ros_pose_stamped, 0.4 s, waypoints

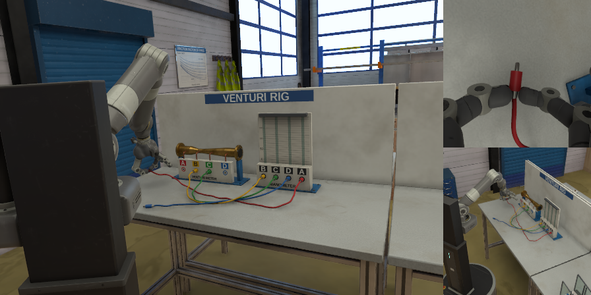R 756 -19 71, 41 4 -91, 60 -76 24, 6, tips 0 -18 159, 30 99 175, 0 12 161, -30 102 174. Base. Camera -824 -316 479, 98 -4 -20, -5 -100 -6
pose: {position: {x: 0.7562, y: -0.0188, z: 0.0706}, orientation: {x: 0.915, y: 0.342, z: 0.204, w: 0.057}}
gripper: {position: 0.0065}
thumb: {thumb_x: 0.0000, thumb_y: -0.0182, thumb_z: 0.1589}
index: {index_x: 0.0303, index_y: 0.0990, index_z: 0.1750}
middle: {middle_x: 0.0000, middle_y: 0.0116, middle_z: 0.1607}
ring: {ring_x: -0.0303, ring_y: 0.1020, ring_z: 0.1736}
base: {forward: 0.0000, left: 0.0000, turn_left: 0.000}

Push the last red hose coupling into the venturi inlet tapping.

pose: {position: {x: 0.7440, y: -0.0493, z: 0.0800}, orientation: {x: 0.941, y: 0.234, z: 0.183, w: 0.160}}
gripper: {position: 0.0000}
thumb: {thumb_x: 0.0000, thumb_y: 0.0008, thumb_z: 0.1459}
index: {index_x: 0.0303, index_y: 0.0989, index_z: 0.1752}
middle: {middle_x: 0.0000, middle_y: -0.0165, middle_z: 0.1407}
ring: {ring_x: -0.0303, ring_y: 0.0972, ring_z: 0.1754}
base: {forward: 0.0001, left: 0.0000, turn_left: 0.000}
